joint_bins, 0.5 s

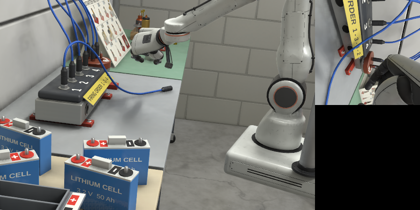R joints -6 0 126 -102 39 35, 630 -116 181, 20 -79 -58, 97 25 -1, 21, tips 22 37 176, 22 97 178, 9 62 105, -14 57 94, -30 56 84. Torso joints 530. Base. Camera -115 1384 592, 39 -86 -34, -89 -44 9

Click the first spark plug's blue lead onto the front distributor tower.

166 161 96 155 141 130 40 128 128 128 128 128 128 128 128 128 128 128 128 128 128 128 128 128 128 128
